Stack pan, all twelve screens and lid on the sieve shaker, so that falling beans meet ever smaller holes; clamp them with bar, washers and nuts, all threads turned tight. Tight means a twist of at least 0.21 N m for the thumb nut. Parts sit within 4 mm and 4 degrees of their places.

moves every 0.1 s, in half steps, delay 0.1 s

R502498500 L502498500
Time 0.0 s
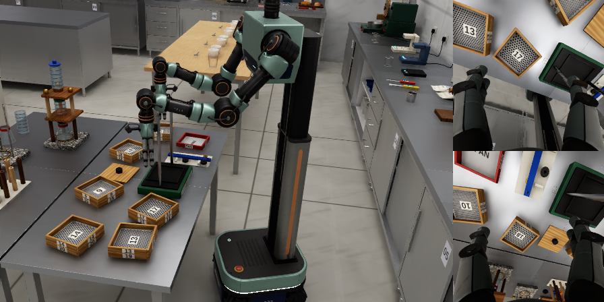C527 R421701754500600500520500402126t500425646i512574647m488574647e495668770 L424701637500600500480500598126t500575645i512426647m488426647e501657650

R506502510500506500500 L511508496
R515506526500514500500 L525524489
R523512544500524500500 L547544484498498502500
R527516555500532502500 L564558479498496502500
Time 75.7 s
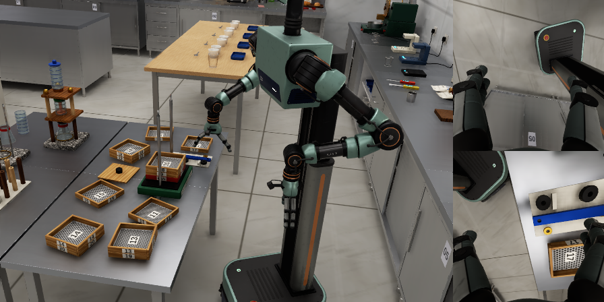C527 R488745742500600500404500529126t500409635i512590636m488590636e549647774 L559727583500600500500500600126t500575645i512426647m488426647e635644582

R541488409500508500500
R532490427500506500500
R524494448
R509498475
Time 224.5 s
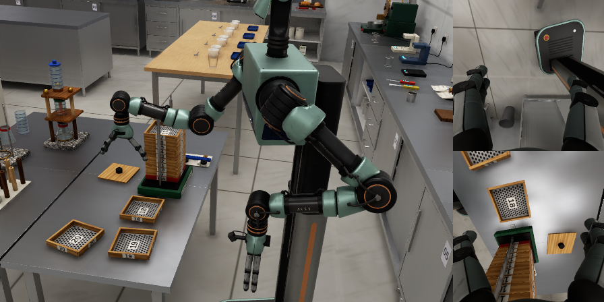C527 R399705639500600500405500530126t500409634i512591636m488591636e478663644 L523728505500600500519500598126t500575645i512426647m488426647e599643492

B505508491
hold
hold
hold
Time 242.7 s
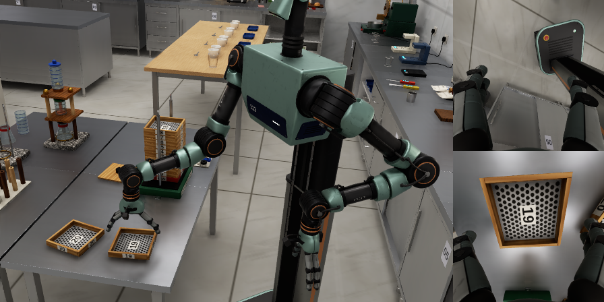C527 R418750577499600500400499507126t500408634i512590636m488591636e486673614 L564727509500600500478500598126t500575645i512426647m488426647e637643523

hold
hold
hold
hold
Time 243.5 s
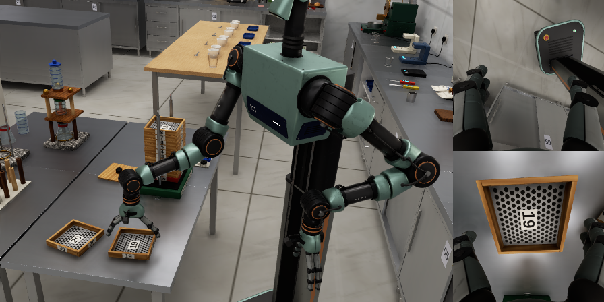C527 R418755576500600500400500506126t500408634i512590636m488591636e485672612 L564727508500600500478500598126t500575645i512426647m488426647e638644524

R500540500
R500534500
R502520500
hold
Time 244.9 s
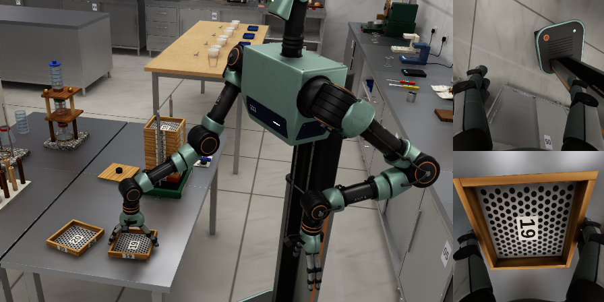C527 R417763576499600500400499506126t500413639i512584641m488584641e480669610 L564727508500600500478500598126t500575645i512426647m488426647e638644524

Rt500523509i500482507m500482507
Rt500533511i500474509m500475509
R502496500t500531510m500475508
R502484502m500476508
R500468502
R499460504498500500500
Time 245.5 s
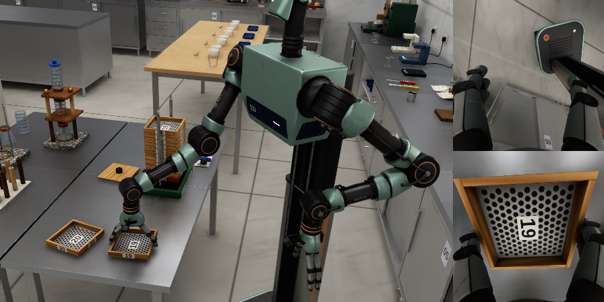C527 R418762576500600500400500506126t500417640i512582641m488581641e481670611 L564727508500600500478500598126t500575645i512426647m488426647e638644524

R501462506
R501476506
R500490502
hold
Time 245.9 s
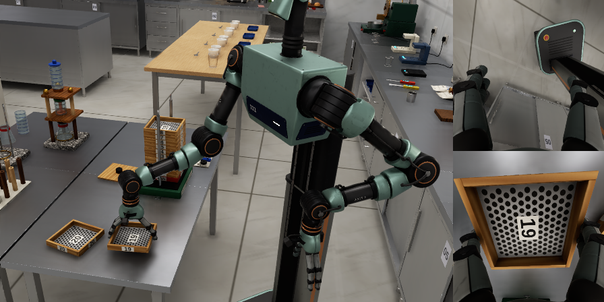C527 R417756577500600499400500506126t500417640i512582641m488581641e484672613 L564727508500600500478500598126t500575645i512426647m488426647e638644524

hold
hold
B499499499
B493495489
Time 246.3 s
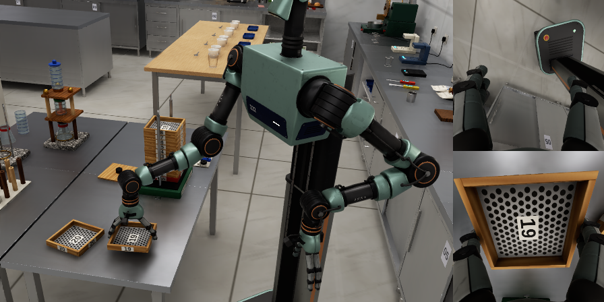C527 R417756577500600499400500506126t500417640i512582641m488581641e484672613 L564727508500600500478500598126t500575645i512426647m488426647e638644524

B481486472
R503496507500500500500 B468478455
B460473445
B458472443
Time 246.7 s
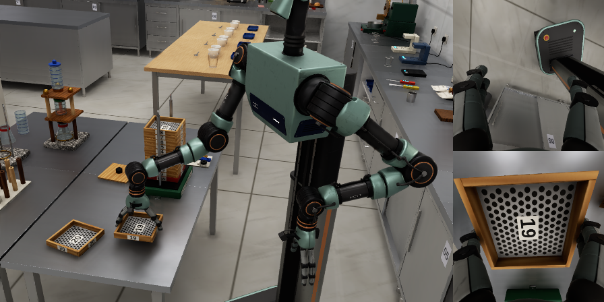C527 R422756599500600500401500515126t500417640i512582641m488582641e490672626 L562728517500600500487500599126t500575645i512426647m488426647e637643527

Rt500529509i500475508m500475508 B463475449
B476483466
B490493485
hold
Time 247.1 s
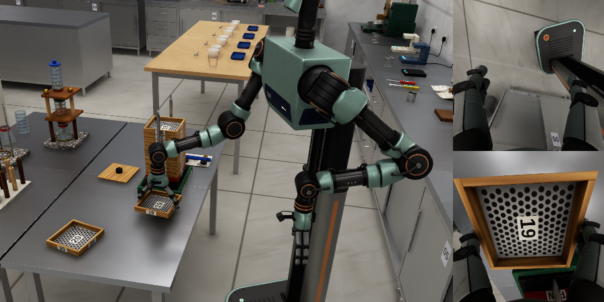C527 R434755633499600499404500528126t500417640i512581642m488581642e505672651 L563726535500600499500501600126t500575645i512426647m488426647e637644532

hold
hold
hold
hold
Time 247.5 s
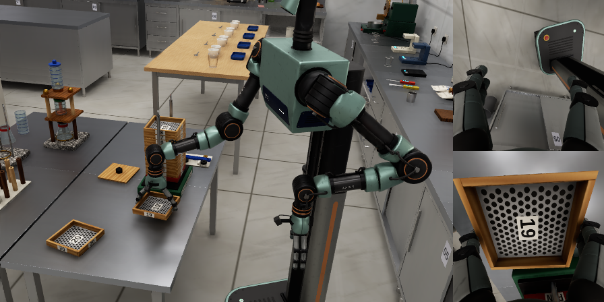C527 R432756630500600500404500528126t500417640i512581642m488581642e505672651 L560728531500600500500500600126t500575645i512426647m488426647e637644531

hold
hold
hold
hold
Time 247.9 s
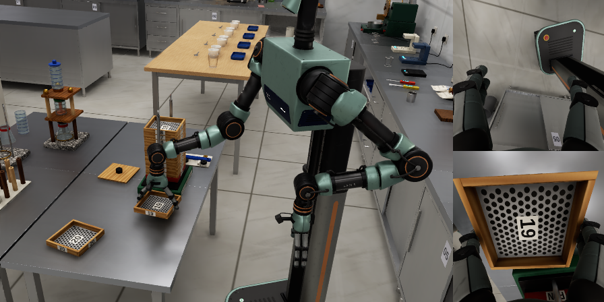C527 R433755631500600500404500528126t500417640i512581642m488581642e505672652 L561727532500600500500500600126t500575645i512426647m488426647e637644532

hold
R495476505
R486450509
R472426514500498500500
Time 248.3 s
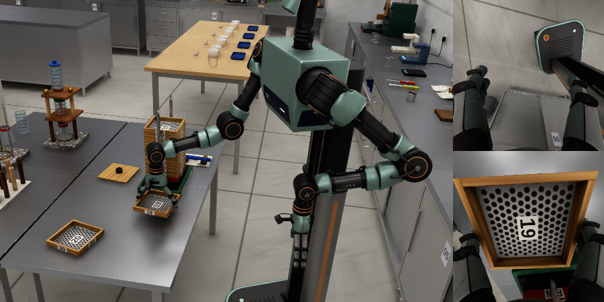C527 R432753631500600500404500528126t500417640i512581642m488581642e505672652 L561727532500600500500500600126t500575645i512426647m488426647e637644532

R466410517
R461398518500498500500
R462398516500498500500
R461396518
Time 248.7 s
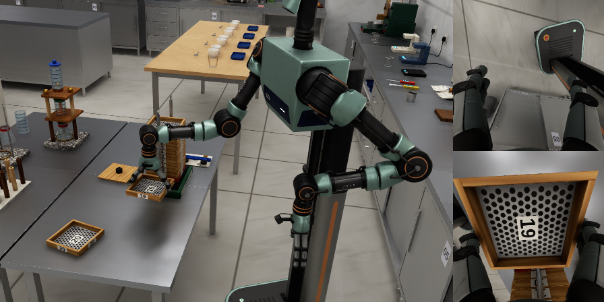C527 R424734635500600500404500527126t500417640i512581642m488581642e502670654 L561727532500600500500500600126t500575645i512426647m488426647e637644532

R461394518500498500500
R463398519500496500500
R463398519
R461398518500498500500
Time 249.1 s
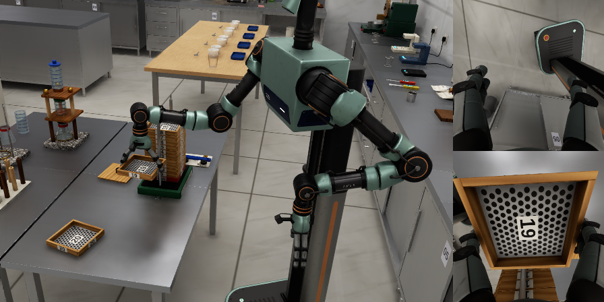C527 R416713638500600500403500525126t500417640i512581642m488581642e494666657 L561727532500600500500500600126t500575645i512426647m488426647e637644532

R459400520
R454400525500498500500t500528509i500475508
R450406532500496500500
R446424541500496500500
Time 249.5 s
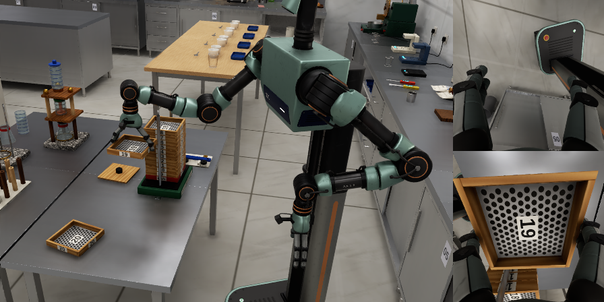C527 R406692643500600500403500523126t500416640i512581642m488581642e483657658 L561727532500600500500500600126t500575645i512426647m488426647e637643532

R441440553500496500500
R446468568500496500500
R454486586502494502500
R478496600
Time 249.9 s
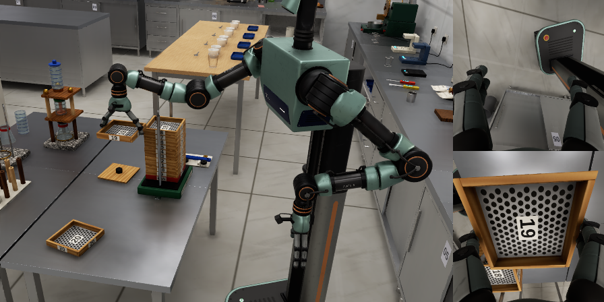C527 R394682655501600500402501520126t500416640i512581642m488581642e472643663 L561727532500600500500500600126t500575645i512426647m488426647e637643532

R503496607500496500500
R528498604500496500500
R542496599
R552496591
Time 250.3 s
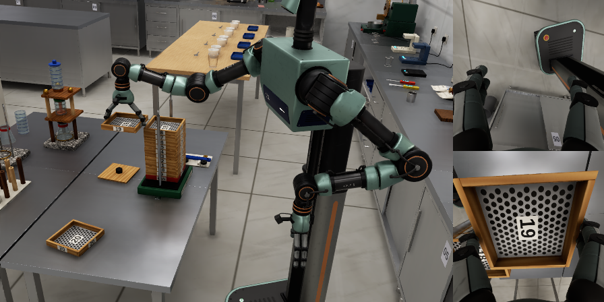C527 R396682677500600500401500517126t500416640i512581642m488581642e472641676 L561727532500600500500500600126t500575645i512426647m488426647e637643532

R554496579500498500500
R561498567
R568498554
R579496532
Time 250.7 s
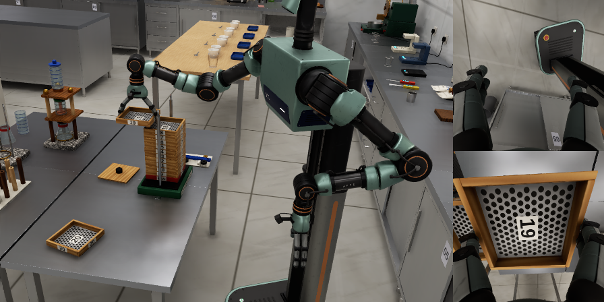C527 R407682693500600500401500516126t500416640i512581642m488581642e482646693 L561727532500600500500500600126t500575645i512426647m488426647e637643532

R588496511500500500500
R589496495
R585496486
R573498485
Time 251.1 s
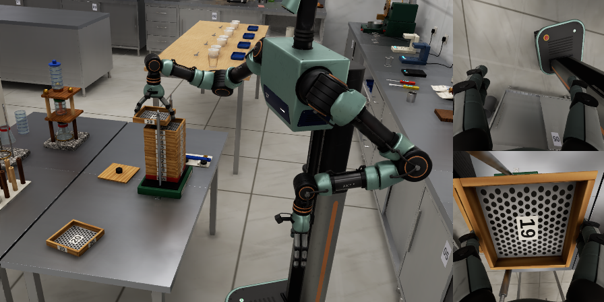C527 R425682695499600501401499516126t500416640i512581642m488581642e497647710 L561727532500600500500500600126t500575645i512426647m488426647e637643532

R556498490
R530498494
R511496496
hold
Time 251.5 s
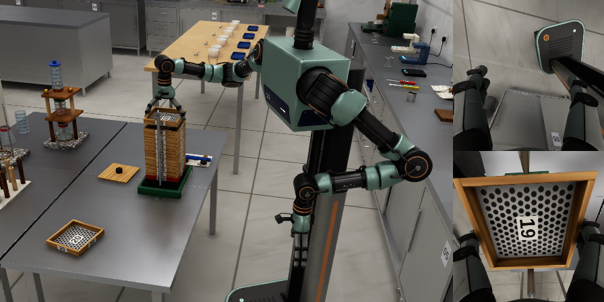C527 R434682694499600500401499516126t500416640i512581642m488580642e507641721 L561727532500600500500500600126t500575645i512426647m488426647e637644532

hold
hold
R502498500
hold
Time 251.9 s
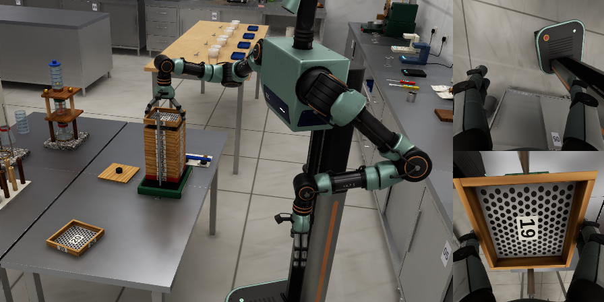C527 R434682693500600500401500516126t500416640i512581642m488580642e507641721 L561727532500600500500500600126t500575645i512426647m488426647e637644532

hold
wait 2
R503496497
hold
hold
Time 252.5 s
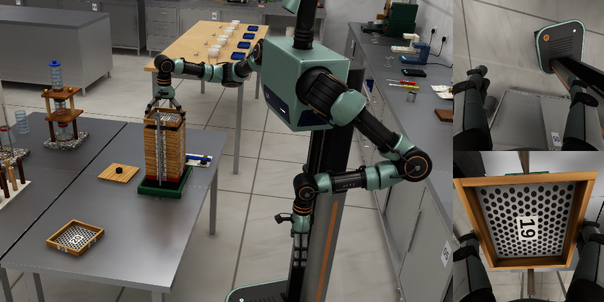C527 R434682693500600500401500516126t500416640i512581642m488580642e507641721 L561727532500600500500500600126t500575645i512426647m488426647e637644532

hold
R500504498
R500512498
R500514498
R502512500500498500500
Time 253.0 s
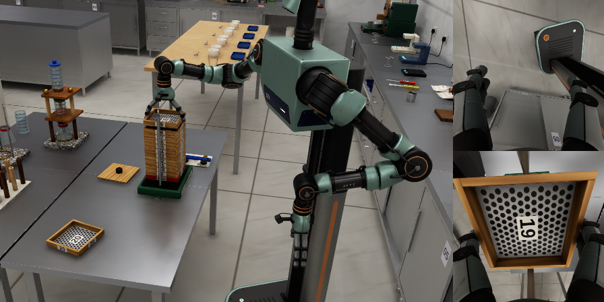C527 R434684693500600500401500516126t500416640i512581642m488580642e507642721 L561727532500600500500500600126t500575645i512426647m488426647e637644532

R502510498
R502508498
R500506498
R502506500
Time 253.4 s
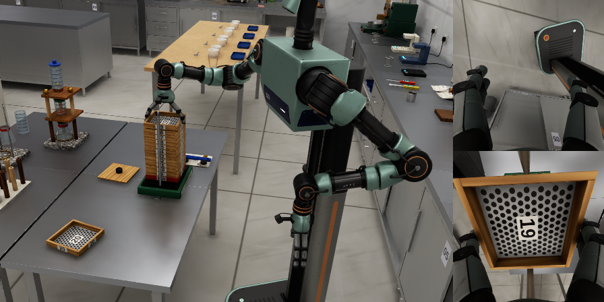C527 R434687693500600500401500515126t500416640i512581642m488580642e507643720 L561727532500600500500500600126t500575645i512426647m488426647e637644532

hold
R502500498
hold
hold
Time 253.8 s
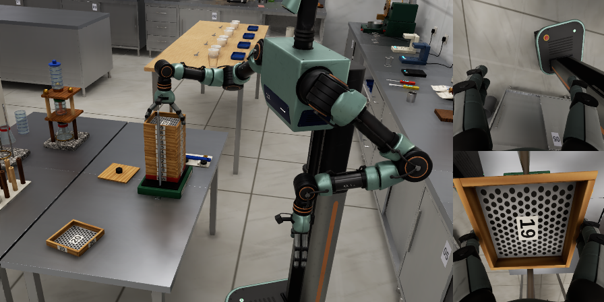C527 R434688693499600500401499515126t500416640i512581642m488580642e508644720 L561727532500600500500500600126t500575645i512426647m488426647e637644532

hold
R500498500500500500500
hold
hold
R502498498
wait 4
Rt500519508i500483507m500483507
R502500500t500505502i500495502m500495502
Rt500499499i500501499m500501499
R502500500500500498500t500498499i500502499m500502499
Rt500497498i500503498m500503498
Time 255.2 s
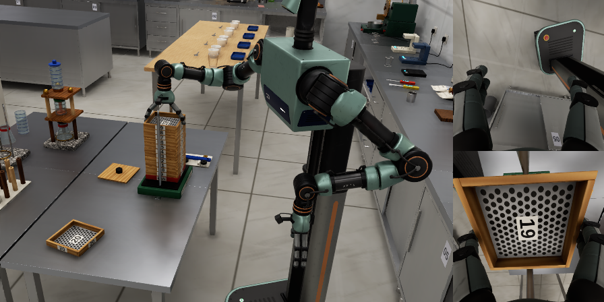C527 R434688693499600500401499515126t500415638i512582641m488582641e508644720 L561727532500600500500500600126t500575645i512426647m488426647e637644532

Rt500496497i500504497m500504497
Rt500494496i500507495m500507495
R502498498t500496497i500505496m500506496
Rt500498499i500504498m500504498
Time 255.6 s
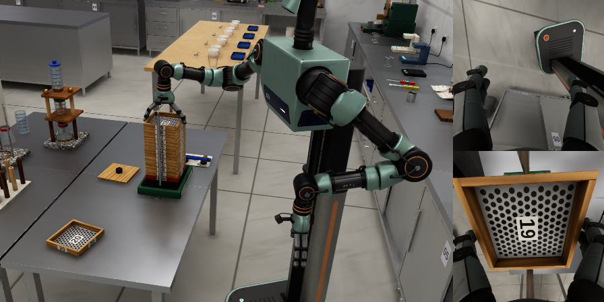C527 R434688693500600500401500515126t500410635i512586638m488586638e507644719 L561727532500600500500500600126t500575645i512426647m488426647e637644532

hold
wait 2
R502492498
R502472498
R498454500
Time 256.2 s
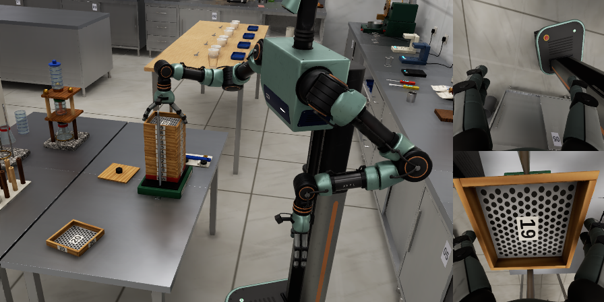C527 R434687693500600500401500515126t500408634i512591636m488590636e507644719 L561727532500600500500500600126t500575645i512426647m488426647e637644532

R485452503
R468466505
R443482508
R422492511
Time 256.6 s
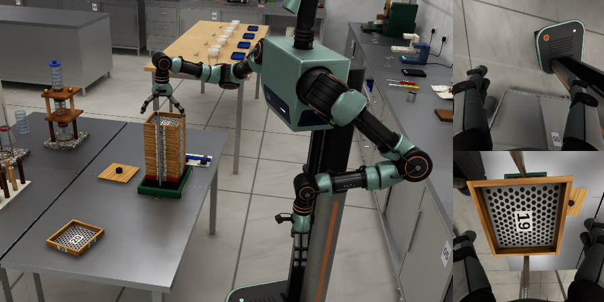C527 R431679694500600500401500515126t500408634i512590636m488590636e503643718 L561727532500600500500500600126t500575645i512426647m488426647e637644532

R410498507
R410500501502502500500
R414500481502504502500
R422498462502508502500
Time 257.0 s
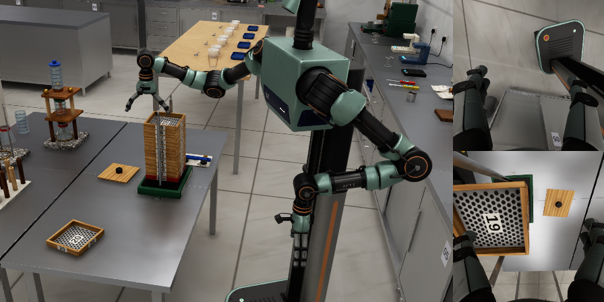C527 R413679696501600499401501516126t500408634i512590636m488590636e487646701 L561727532500600500500500600126t500575645i512426647m488426647e637644532

R429496439502516502500
R435498422502524500500
R449506413502530502500
R469514409502534502500
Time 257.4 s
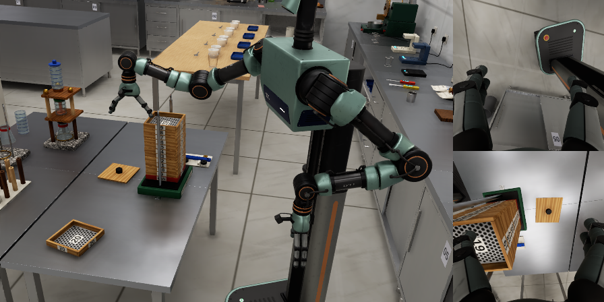C527 R397679684501600499404501526126t500408634i512590636m488590636e473640683 L561727532500600500500500600126t500575645i512426647m488426647e637644532

R503522419502532502500
R531526433500528502500
R542526456500522500500
R539520474500516500500
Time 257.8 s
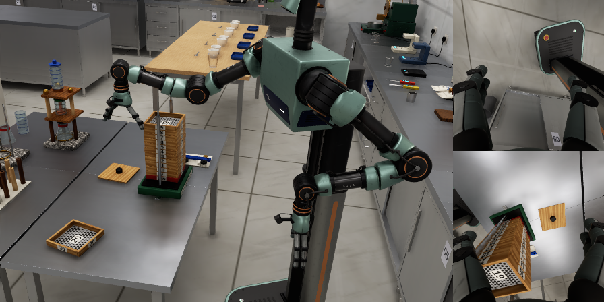C527 R395683667500600500412500548126t500408634i512590636m488590636e473644672 L561727532500600500500500600126t500575645i512426647m488426647e637643532

R523510489
hold
hold
hold
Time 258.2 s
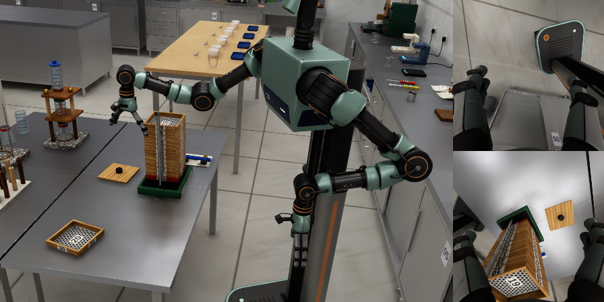C527 R400686663500600500416500554126t500408634i512590636m488590636e477649671 L561727532500600500500500600126t500575645i512426647m488426647e637643532

hold
R504496501500502500500
hold
R502498500500500500500 B501500501
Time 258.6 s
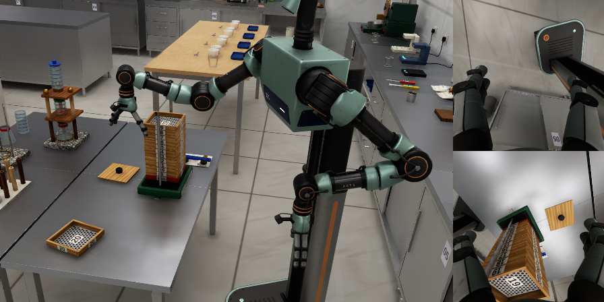C527 R400686663500600500416500554126t500408634i512590636m488590636e477649671 L561727532500600500500500600126t500575645i512426647m488426647e637643532

B504497508
B509491519
B516485533
B523480545
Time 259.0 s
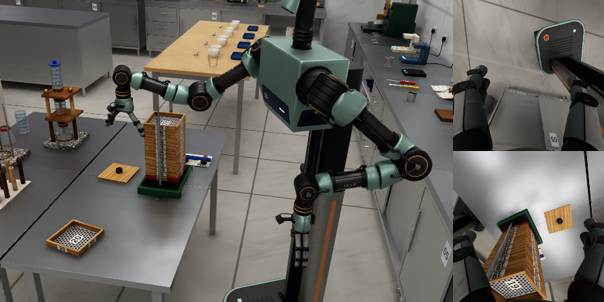C527 R396685658500600500414500551126t500408634i512590636m488590636e473649670 L562727533500600500496500600126t500575645i512426647m488426647e637644534

B529475556
B533472565
B536470571
B539468576
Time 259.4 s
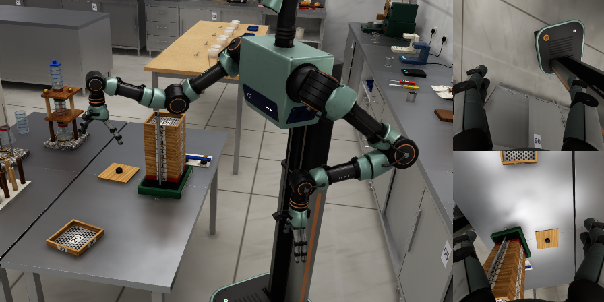C527 R374686634500600500407500536126t500408634i512590636m488590636e451649660 L559727539500600500479500598126t500575645i512426647m488426647e634644551

B539468577
B539469577
B538469575
B536470571
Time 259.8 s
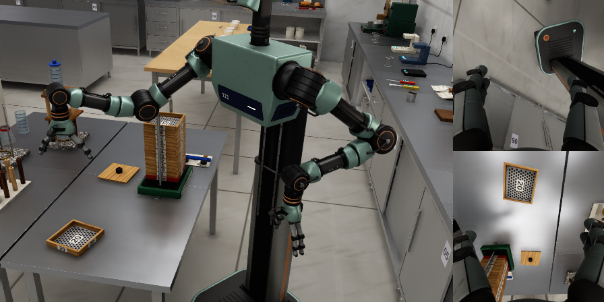C527 R353686597500600500401500514126t500408634i512590636m488590636e422649639 L555727546500600500458500591126t500575645i512426647m488426647e625644574

B531474562
B526478552
B521482542
B514487529
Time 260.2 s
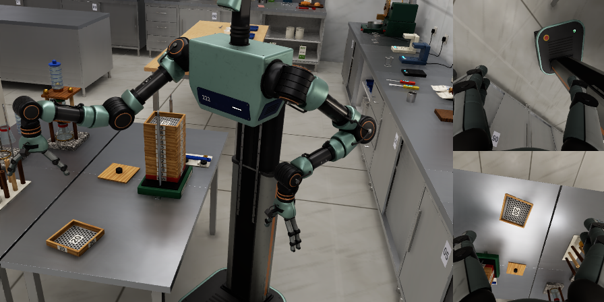C527 R343686565500600500400500496126t500408634i512590636m488590636e403649617 L550727550500600500443500582126t500575645i512426647m488426647e614643592

B507493516
hold
hold
hold
